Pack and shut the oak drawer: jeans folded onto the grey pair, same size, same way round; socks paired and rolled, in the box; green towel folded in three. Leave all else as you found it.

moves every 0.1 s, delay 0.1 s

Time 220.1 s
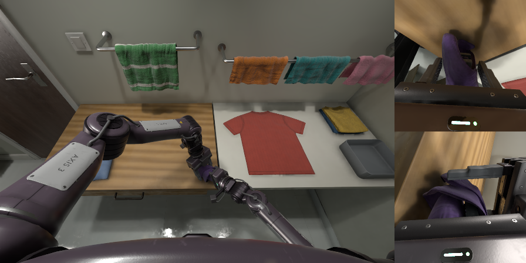C552 R507681335437542565468409528015e583619229 L510683329530590469571500570066e446575306 E500552

L500499499500500500497
L499499499
hold
L499499499501500500497
hold
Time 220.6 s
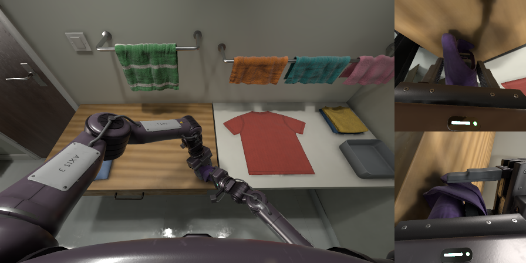C552 R507681335437542565468409528015e583619229 L511683329530591470571500570060e446575306 E500552

L499499499500500500497
hold
L500499498500500500497
hold
L499499499
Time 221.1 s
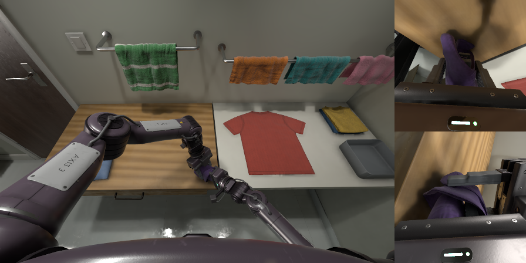C552 R507681335437542565468409528015e583619229 L511683329530591470571500570054e446575306 E500552

L499499499500500500497
hold
L500499499500500500497
hold
L499500499
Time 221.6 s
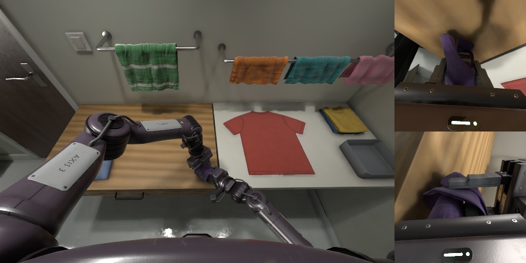C552 R507681335437542565468409528015e583619229 L511683329530591470571500570048e447575306 E500552

hold
hold
L499499499500500500497
L499499499500500500496
hold
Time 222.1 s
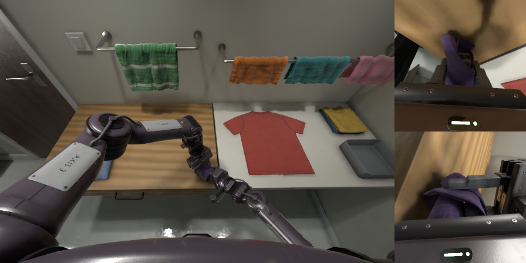C552 R507681335437542565468409528015e583619229 L511683329530591469571500570044e447575306 E500552

L500499499500500500497
hold
L499499499
L499499499501500500497
hold
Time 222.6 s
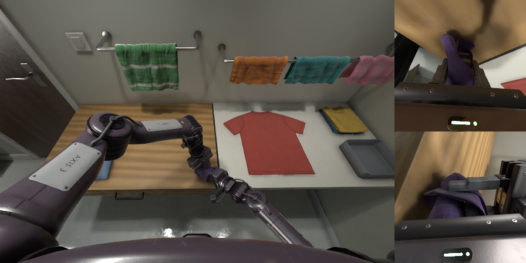C552 R507681335437542565468409528015e583619229 L511683329529591470571500570038e447575306 E500552

L499499499500500500497
hold
hold
L499499498500500500497
hold
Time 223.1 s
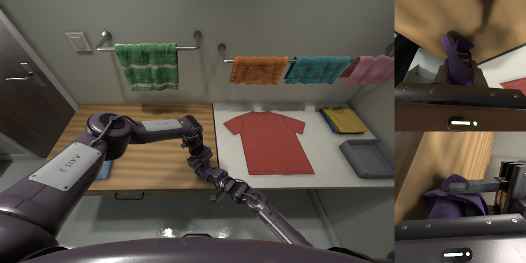C552 R507681335436542565468409528015e583619229 L511683330530591470571500570034e447575306 E500552

L498499498
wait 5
L497500500
L495501501
L494502503
L493503503
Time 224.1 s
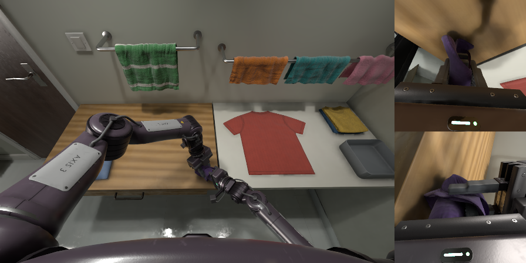C552 R507681335437542565468409528015e582619229 L510683330530591470571500570033e447575306 E500552

L494502502500500500503
L494502503
L494502503
L494502502
L495502502500500500503
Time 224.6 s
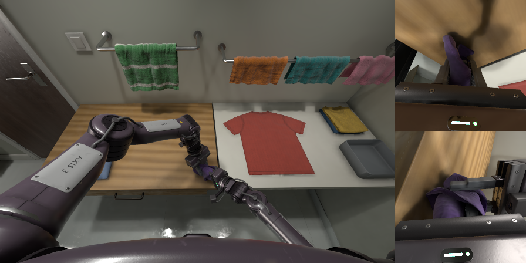C552 R507681335437542565468409528015e583619229 L508685333530591470571500570034e448576305 E500552

L496502502500500500497
hold
hold
hold
hold
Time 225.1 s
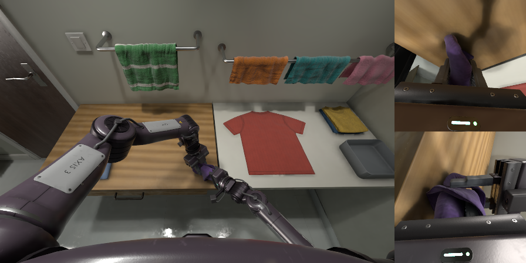C552 R507681335436542565468409528015e583619229 L507686334530591470571500570034e449577305 E500552

hold
L500498497
L502497495
L503496494
L503496494
L503497494
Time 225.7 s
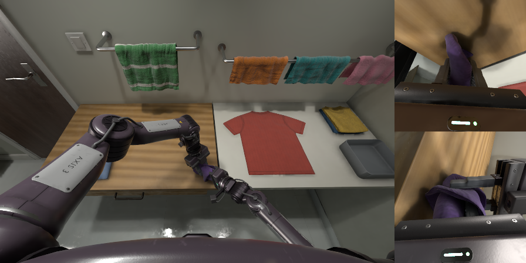C552 R507681335436542565468409528015e583619229 L508684332530591470571500570034e448576305 E500552

L503497494
L503496494
L504496493
L504496493
L503496494
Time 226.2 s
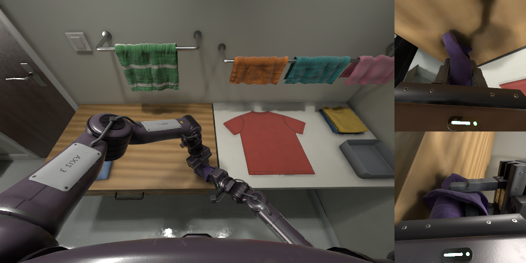C552 R507681335437542565468409528015e583619228 L511683330530591470571500570034e447575306 E500552

L503497494
L503497494
L503496493
L503496493500501500500
L502497495
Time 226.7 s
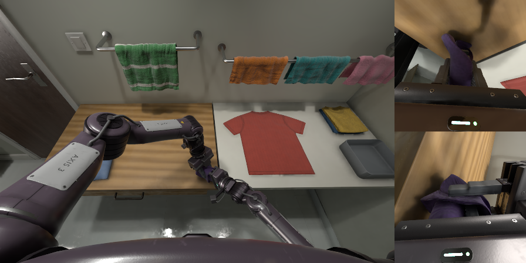C552 R507681334437542565468409528015e583619228 L512682328530591470571500570034e446575306 E500552

hold
hold
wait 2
R499499501500500500497 L500499497499500500510
hold
hold
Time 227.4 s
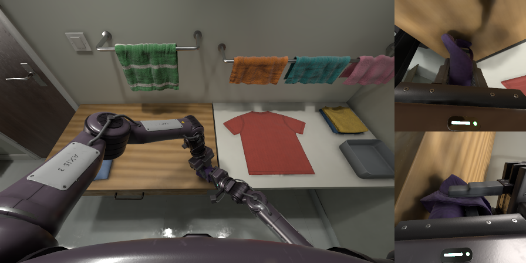C552 R507681334437542565468409528015e583619228 L513682328529591470571500571035e446575306 E500552

R499499501500500500508 L500500497500501499500
R499500499
hold
L499499499500500500509
hold
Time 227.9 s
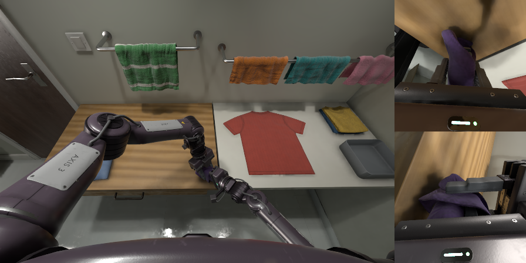C552 R507681335437542565468409528013e583619229 L513682327530591470571500570053e446575306 E500552

L499499500
L499499500500500500509
hold
L498499500
hold
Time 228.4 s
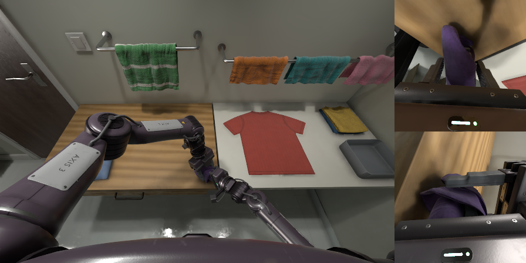C552 R507681335437542565468409528013e583619229 L513682328530591469571500570062e447575306 E500552

hold
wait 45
R499499499500500500497 L499498499501500500500
R499499499500500500496 L497495501502500500500
R499499499500500500507 L495490504503500499500
L493483507503500499500e488486504
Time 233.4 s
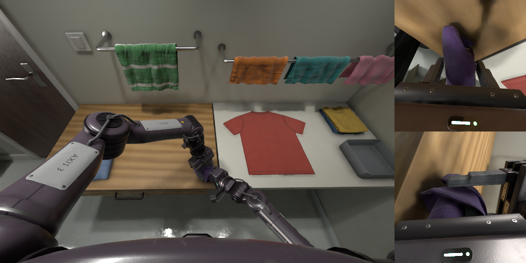C552 R507681335437542565468409528013e582619229 L512680329530591471571499570062e444573307 E500552

R499499499500500499500 L490478509503500499503
R499499500498500497500 L488475511503500499500
R498500500496500496500 L487475512503500499500
R498500501495500495500 L487479512503500499500
R497499503495500494500 L487484511503500499500
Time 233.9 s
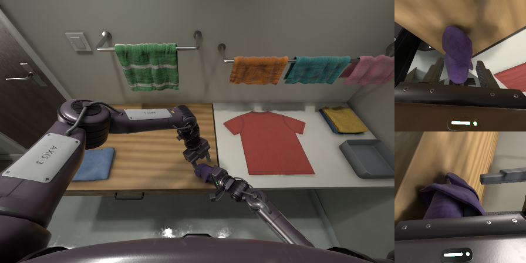C552 R507682335439548563464412532010e583619230 L506669335531592477571493570065e435565308 E500552

R496499504495500494504 L487489510503500499500
R495500503494500495500 L487493509502500498500
R495499504494499495500 L487495509501500497500
R495499505495500495500 L486495508501500497500
R495499504495500494504 L486496508501500498500
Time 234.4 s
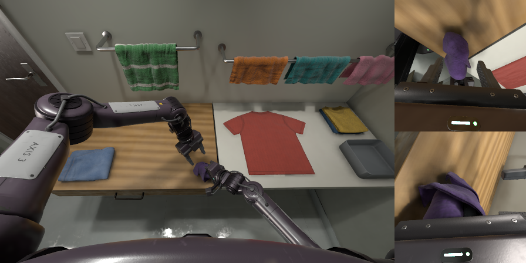C552 R505681338444560557456420540013e581620235 L500664341535592480571488570065e428562308 E500552

R495499503495500494496 L485496508501500498500
R496499504495500495500 L485496508501500498500
R496500503494500495500 L484496508502500498500
R497500503494500494500 L483496508502500498500
R497500502494500494500 L483496508501500497500
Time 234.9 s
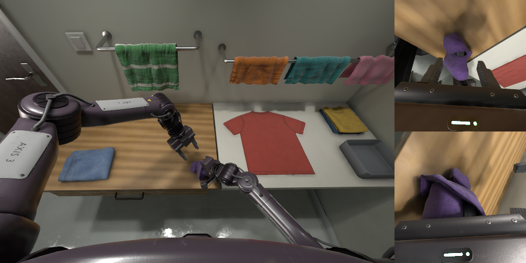C552 R502681340451571550448430548010e577621241 L491662346538591483570484569065e422561306 E500552

R497500502494500494500 L483497508501500497500
R497501502494500494500 L482497508502500498500
R498501502495500494504 L482497508502501498500
R498502502495500495500 L481497507501500498500
R498502502494500495500 L480498507501500498500
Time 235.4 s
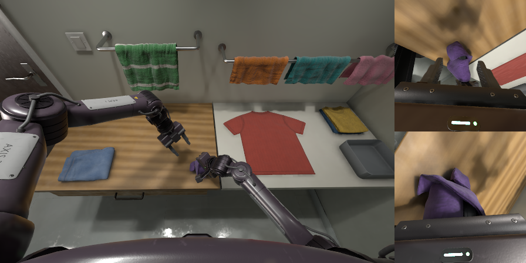C552 R501683342460582541440443556010e573621247 L481661351543589485570478568065e417560305 E500552

R499501502494500494500 L480498507501500498500
R498502501494500494497 L480499507501500497500
R498502501495500495500 L480499506501500497500
R499501500497500497496e494498512 L488499503501500499500
L497499500
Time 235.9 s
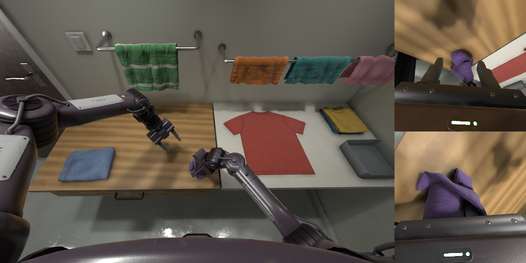C552 R500684343468589533436454561014e568621254 L471660355547587486569474568065e413560303 E500552

hold
R502499499500500500500
hold
hold
hold
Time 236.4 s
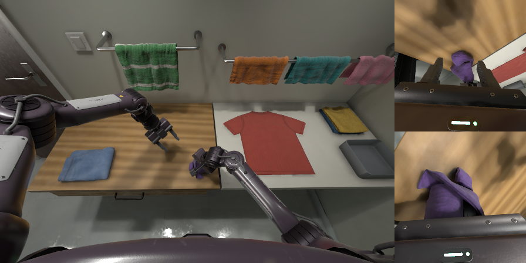C552 R500684343468589532435455561010e568621254 L471660355546588486569474568065e413560303 E500552

R500499499500500500504
hold
L502499498
hold
R500499499500500500504 L501499499
R500499499500500500496
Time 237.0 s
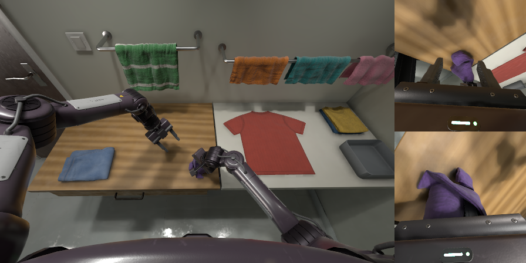C552 R500684343468589532435455561014e568621254 L471660355546588486569474568065e413560303 E500552

hold
hold
hold
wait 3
R501500499500500500505
hold
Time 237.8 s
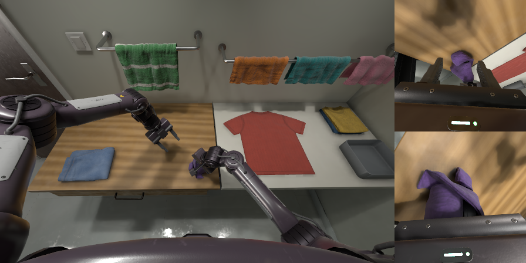C552 R500684343469589532435455561010e568621254 L471660355546588486569474568065e413560303 E500552

hold
hold
hold
hold
hold
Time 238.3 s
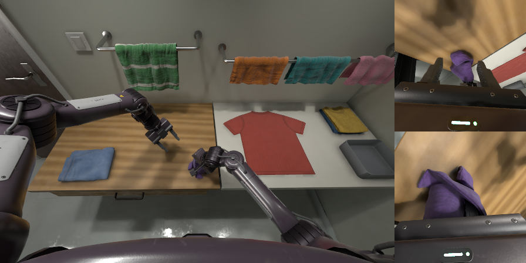C552 R500684343469589532435455562015e568621254 L471660355546588486569474568065e413560303 E500552

hold
hold
hold
hold
hold
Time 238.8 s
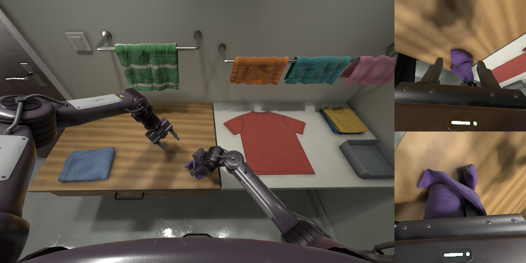C552 R500684343469589532435455561015e568621254 L471660355546588486569474568065e413560303 E500552

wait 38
R500499499500500500503
hold
R501499499501500500507
R501499499
hold
hold
